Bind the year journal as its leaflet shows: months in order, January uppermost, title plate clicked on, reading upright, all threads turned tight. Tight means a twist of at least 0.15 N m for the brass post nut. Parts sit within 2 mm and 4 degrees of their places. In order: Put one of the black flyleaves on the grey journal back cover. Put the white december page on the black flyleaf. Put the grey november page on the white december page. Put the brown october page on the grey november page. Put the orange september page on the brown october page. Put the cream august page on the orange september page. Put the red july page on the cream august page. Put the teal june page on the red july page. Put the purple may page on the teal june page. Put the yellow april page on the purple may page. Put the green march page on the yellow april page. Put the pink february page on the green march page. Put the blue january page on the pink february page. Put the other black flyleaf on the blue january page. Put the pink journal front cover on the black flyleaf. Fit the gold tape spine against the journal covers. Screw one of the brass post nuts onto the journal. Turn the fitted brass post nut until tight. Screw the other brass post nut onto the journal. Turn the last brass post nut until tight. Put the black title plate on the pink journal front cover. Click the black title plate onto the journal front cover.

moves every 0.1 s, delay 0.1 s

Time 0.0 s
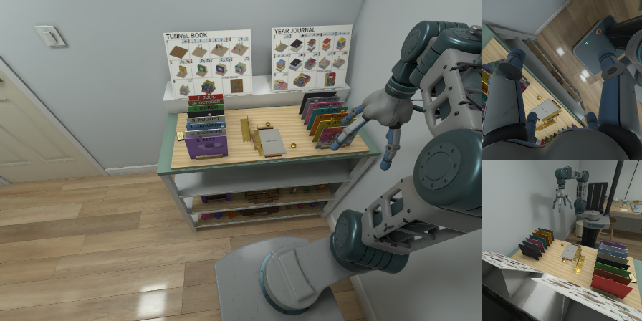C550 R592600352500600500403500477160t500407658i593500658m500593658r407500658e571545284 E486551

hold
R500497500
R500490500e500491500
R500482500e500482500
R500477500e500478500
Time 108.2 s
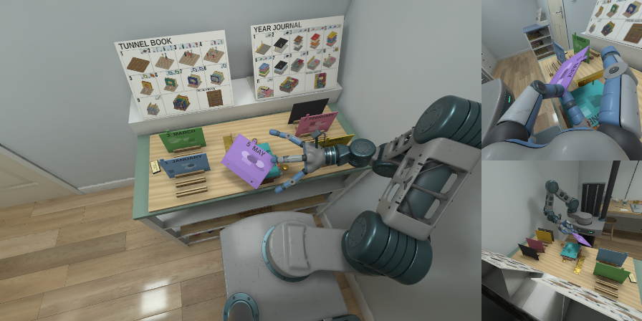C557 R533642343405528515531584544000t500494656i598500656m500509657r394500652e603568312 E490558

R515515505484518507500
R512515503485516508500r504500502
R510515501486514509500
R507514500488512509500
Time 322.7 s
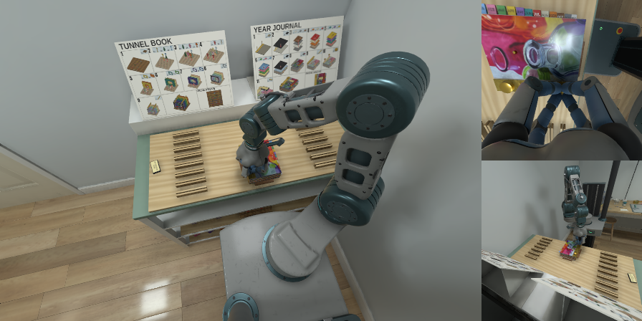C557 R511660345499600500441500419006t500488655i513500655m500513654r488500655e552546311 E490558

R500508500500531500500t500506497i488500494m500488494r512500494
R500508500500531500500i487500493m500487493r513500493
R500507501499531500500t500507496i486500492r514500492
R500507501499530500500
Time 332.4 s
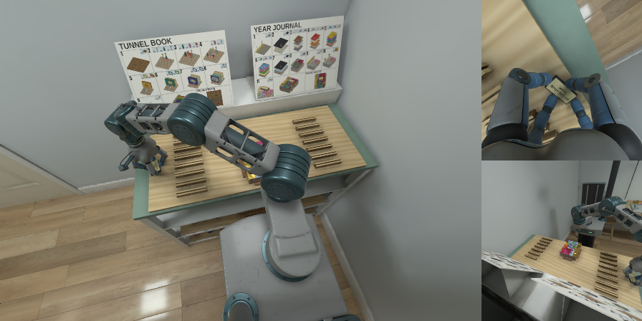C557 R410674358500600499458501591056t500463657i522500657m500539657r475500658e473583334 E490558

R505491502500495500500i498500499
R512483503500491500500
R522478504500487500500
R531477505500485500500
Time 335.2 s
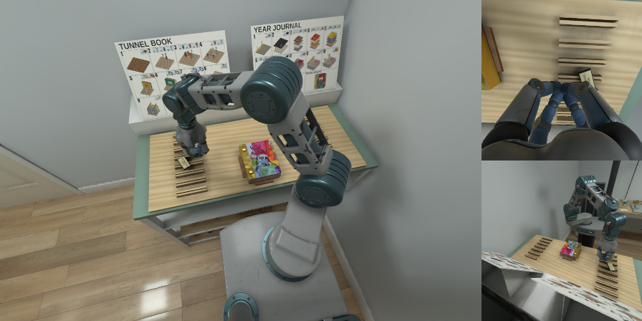C557 R458655362500600500414500551011t500486659i509500659m500517658r491500659e515559330 E490558

R490504498500508500500t500473499i534500499m500527500r467500499
R484505497500511500500t500475499r472500499
R481507497500513500500
R480509497500514500500
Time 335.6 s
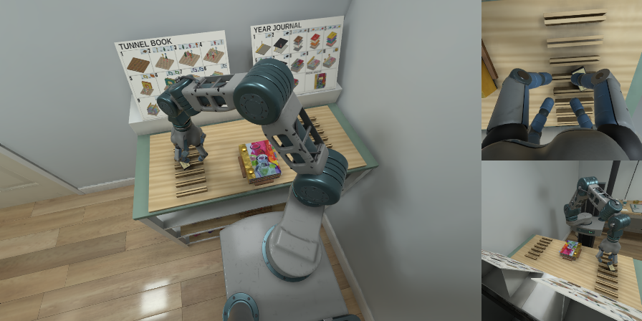C557 R452658361500600500423500563064t500458658i541500658m500541658r459500658e510562331 E490558

R480511496500514500500
R481511496501513500500
R484511497501511500500
R487510498500508500500
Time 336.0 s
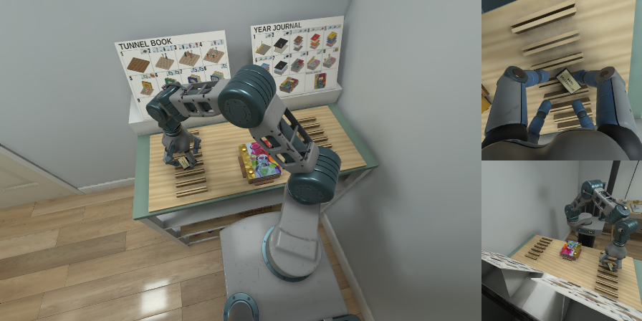C557 R444662360500600500436500577068t500456657i543500658m500543658r456500657e503565332 E490558

R491509499500506500500
R495505500
hold
R500500500500500501500
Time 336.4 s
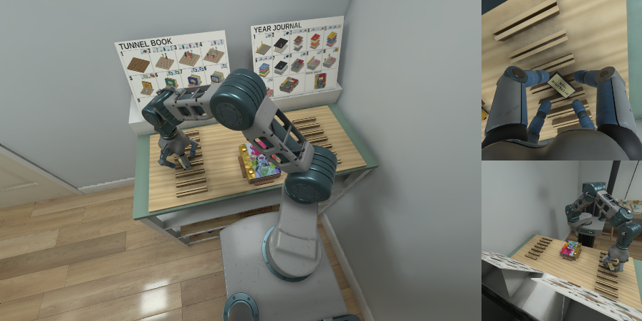C557 R441665359501600500441500580068t500456657i543500658m500543658r456500657e500567333 E490558

hold
hold
R501504499500501500500
R501509499
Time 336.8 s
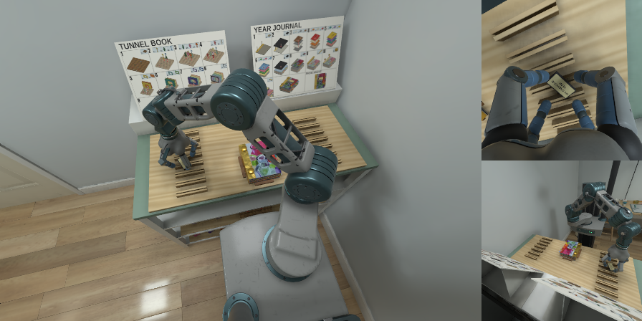C557 R441665359500600500441500581068t500456657i543500658m500543658r456500657e500567333 E490558

R501510499
R500508500
R500505500
R500503500
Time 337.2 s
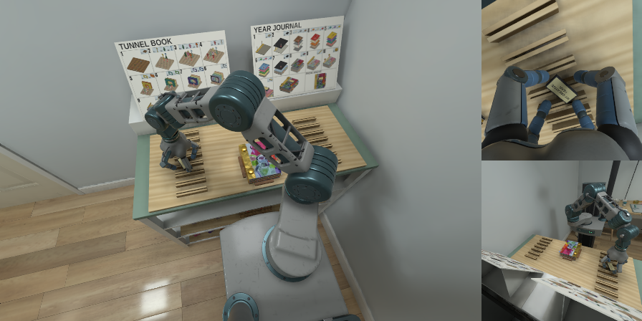C557 R442669359500600500441500581068t500456657i543500658m500543658r456500657e499568333 E490558

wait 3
R500500500
hold
hold
Rt500504500i495500500m500495500r505500500
hold
Rt500505500i495500500m500494500
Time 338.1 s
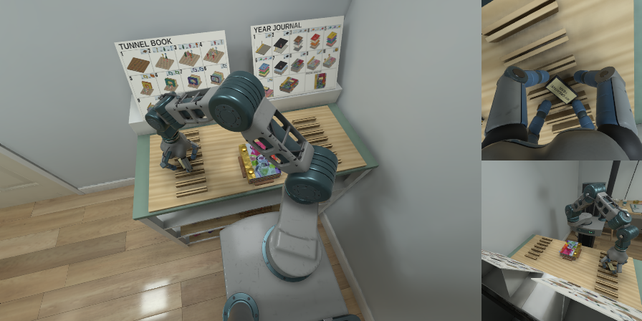C557 R442669359500600500441500581065t500458657i541500658m500542658r458500657e499568333 E490558

Rt500504500i495500500m500494500r505500500
Rt500504500i495500500m500494500r505500500
Rt500501500i495500500m500498500
Rt500499500i495500500m500500499r505500500
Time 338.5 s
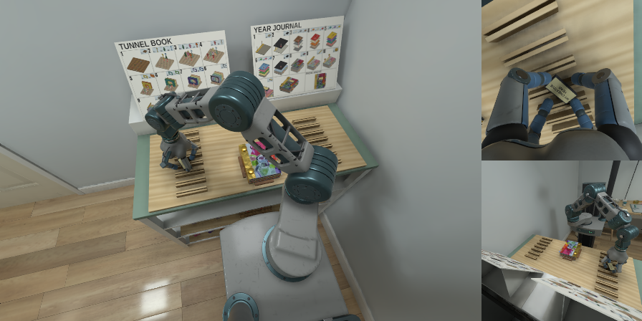C557 R441669359500600500441500581057t500462657i535500658m500538658r464500657e499568333 E490558

Ri495500500r505500500
Ri495500500
Ri495500500r505500500
Ri495500500r505500500
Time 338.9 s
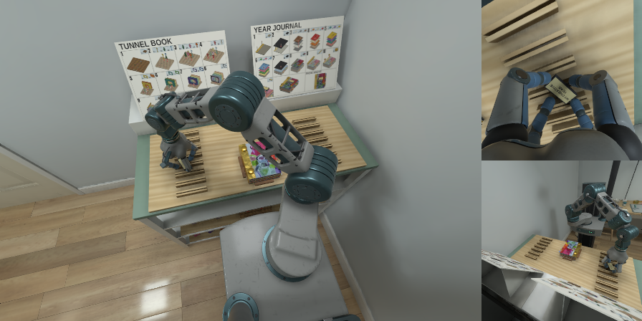C557 R442669359500600500441500581058t500461657i530500658m500538657r469500657e499568333 E490558

Ri495500500
Ri495500500r505500500
Ri495500500r505500500
Ri495500500
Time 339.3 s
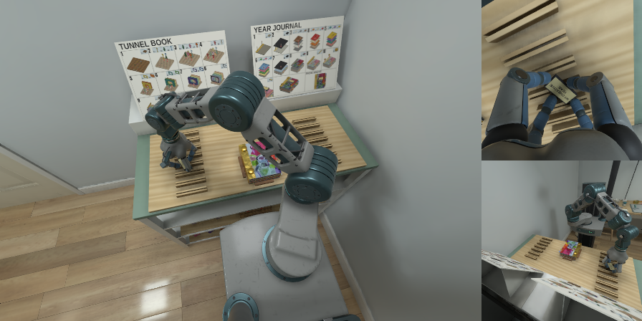C557 R442669359500600500441500581058t500461657i525500658m500538657r474500657e499568333 E490558

Ri495500500r502500500
Rt500502499i496500498m500497499r503500498
Ri497500498
R500500501
R500498500m500498500r503500499
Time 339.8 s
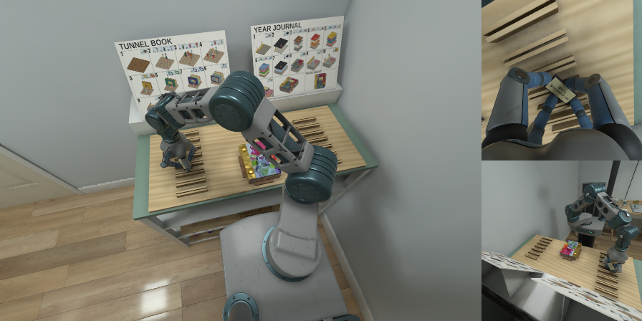C557 R442669359500600500441500581057t500461657i523500658m500537657r475500657e499568333 E490558

R500495500
R500493500
R500491500t500501500
R500489500
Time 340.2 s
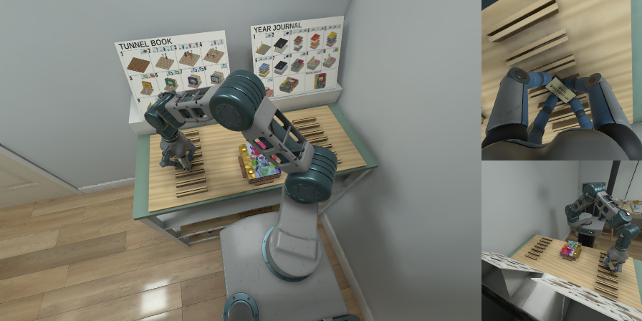C557 R442667359500600500441500581057t500461657i523500657m500537657r475500657e500567333 E490558

R500491500
R500496500
R500499500
hold
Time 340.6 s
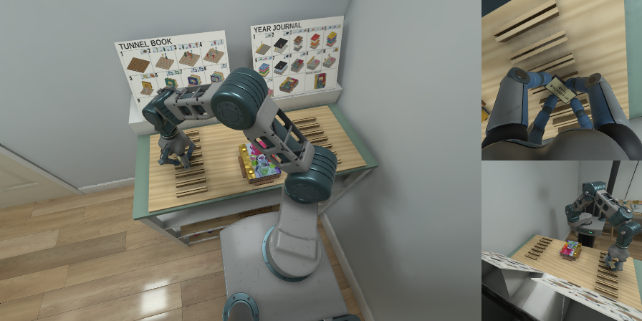C557 R442664359500600500441500581057t500461657i523500657m500537657r475500657e500566332 E490558

hold
R509493501500495500500
R518486503500489500500
R530482505500485500500
R537484506500483499500
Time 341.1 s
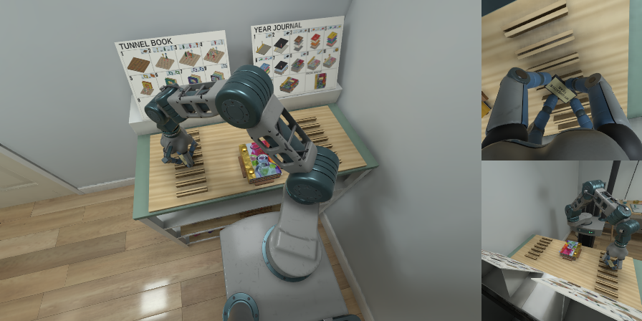C557 R447660360500600500433500574057t500461657i523500657m500537657r475500657e507562331 E490558

R541486507500483499500i498500499
R543488508500483500500e535490495
R544491508500484500500
R545492508500485499500
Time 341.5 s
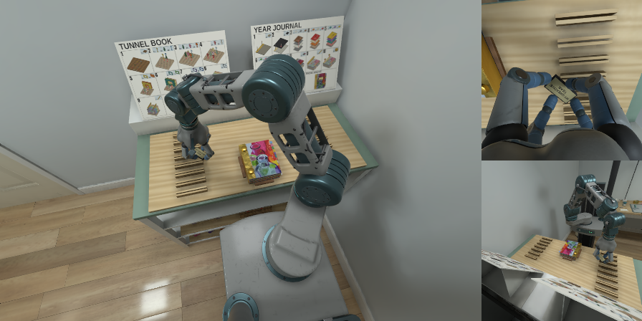C557 R465654363500600501416499555057t500461657i523500657m500537657r475500657e522557329 E490558

R544493508499485499500
R544494508499485499500
R545494508500485499500
R544494507500484499500
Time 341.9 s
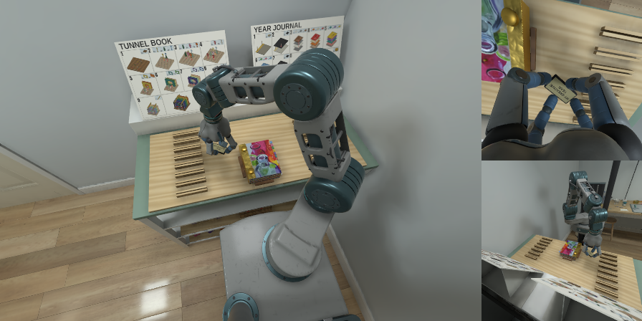C557 R484651366500600500406500535057t500461657i523500657m500537657r475500657e535552325 E490558

R544495507500484500500r502500499
R545496507500484500500t500501500i498500500r502500500
R545497506500484499500t500501500i498500500r501500500
R536498505500486499500t500503501i497500501m500496501r503500501
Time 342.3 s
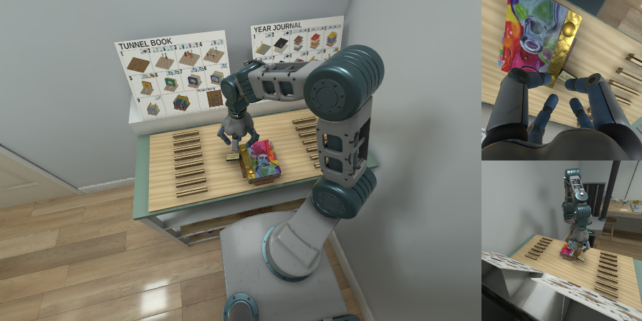C557 R503649369500600501401500511054t500463657i521500657m500536657r478500657e547549321 E490558

R518499503t500503501i497500501r503500501
Rt500504501i497500501r503500501
Rt500505500i495500500m500495500r504500500
R500500500500500500500t500506500i495500500m500494500r505500500
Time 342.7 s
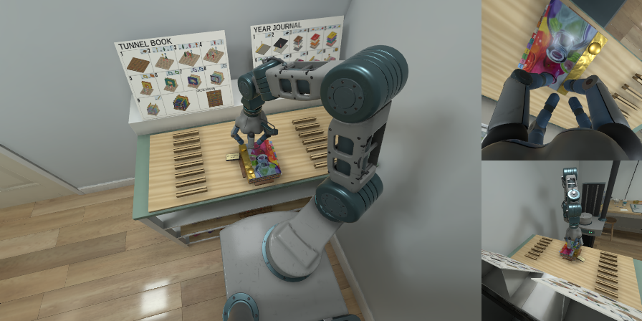C557 R510649370500600500400500502047t500466658i518500658m500532658r481500658e549549320 E490558

Rt500506500i495500500m500494500r505500500
Rt500506500i495500500m500494500r505500500
Rt500506500i495500500m500494500r505500500
Rt500506500i495500500m500494500r505500500
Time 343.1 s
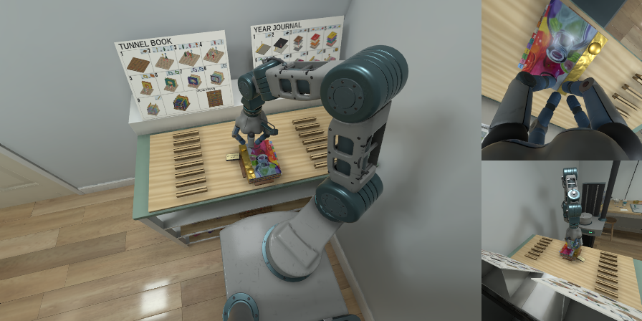C557 R510649370500600500400500501033t500473658i512500658m500525658r486500658e550549320 E490558

Rt500506500i495500500m500494500r505500500
Rt500506500i496500500m500494500r505500500
Rt500506500m500494500r505500500
Rt500506500m500494500
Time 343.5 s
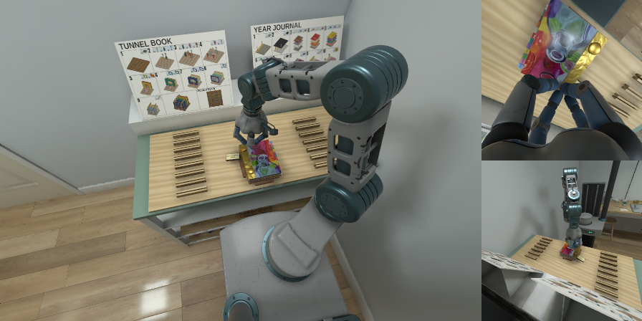C557 R510649370500600500400500501019t500481658i508500658m500519658r491500658e549549320 E490558

Rt500506500m500494500
Rt500506500m500494500
Rt500499500i501500500m500501500r499500500
Rt500499500m500501500
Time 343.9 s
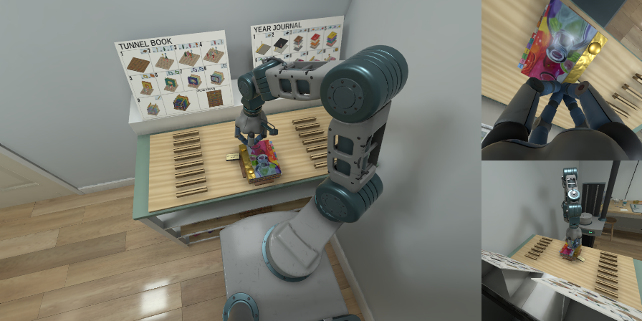C557 R510649370500600500400500501010t500486659i509500659m500515659r492500659e549549320 E490558

Ri501500500m500501500
Rt500499500i501500500m500503501r497500501
Rt500499500
Ri501500500
Rt500499500m500503501r497500501
Rt500499500i501500500
Rt500499500m500503501r497500501
Rt500499500i501500500
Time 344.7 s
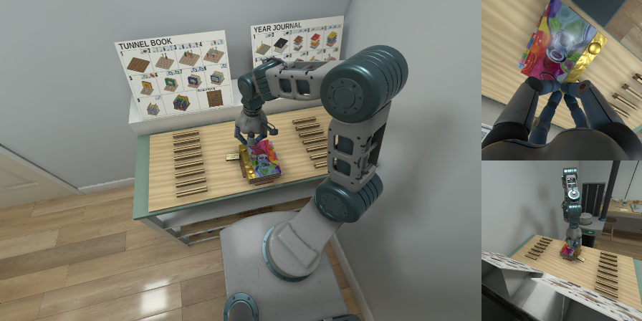C557 R510649370500600500400500501019t500482659i511500659m500521661r486500661e549549320 E490558

Rt500499500m500503501r497500501
Rt500499500i501500500
Rt500499500m500503501r497500501
Rt500501499i506500499m500495497r498500497
R496500500500496500500t500490498i518500498m500507496r487500496
R490501499500491499500t500478499i529500499m500519497r476500497
R485502499499486499500t500477499i526500499m500522498r476500498
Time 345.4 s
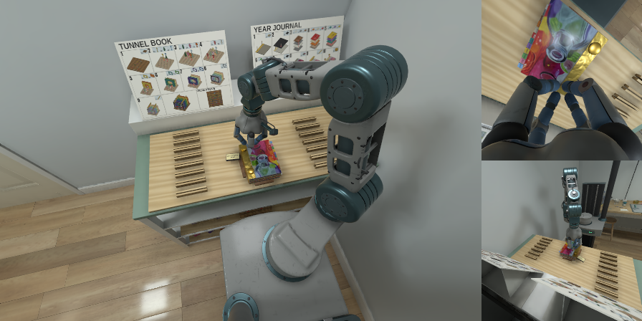C557 R509649370500600501400500497027t500477658i520500658m500523659r479500659e548549321 E490558

R483502499499483499500t500485500r483500499
R483502499499482499500t500494500
R482502499500482498500
R481504499500482498500
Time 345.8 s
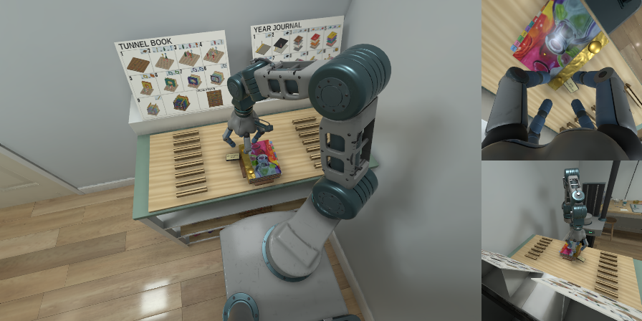C557 R502650369502600499404502473065t500458657i542500657m500542657r458500657e543550324 E490558

R480505499499482499500
R481505499499482499500
R482507498500481499500
R482511498500482499500
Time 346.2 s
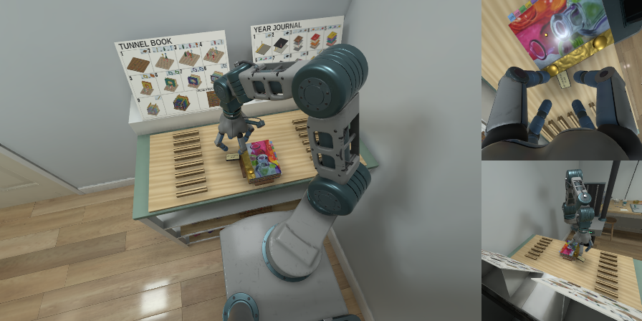C557 R494652369504600499415503448066t500458657i542500657m500543657r458500657e536552326 E490558

R482515498499483499500
R483521499499484499500
R486525498500487499500
R492525498500492499500
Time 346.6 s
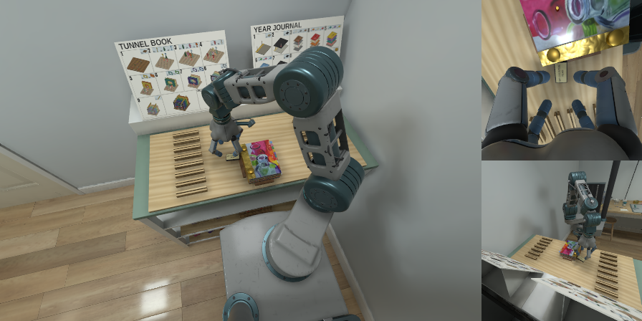C557 R487660368506600499431504428066t500458657i542500657m500543657r458500657e528556330 E490558

R495521499500495500500
R498513500
hold
hold
